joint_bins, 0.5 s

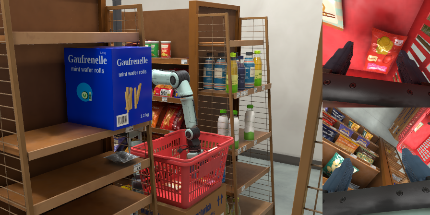R joints -52 6 -14 71 -19 109 32, 279 -103 1250, 0 0 -100, 0 100 0, 94. L joints 19 65 -21 90 9 3 11, 349 400 560, 11 12 -99, -73 69 0, 84. Torso joints 315. Camera 2266 -65 1295, -97 14 -18, 14 99 -1

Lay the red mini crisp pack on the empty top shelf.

128 128 128 128 128 128 128 255 139 143 133 110 126 130 125 228 128
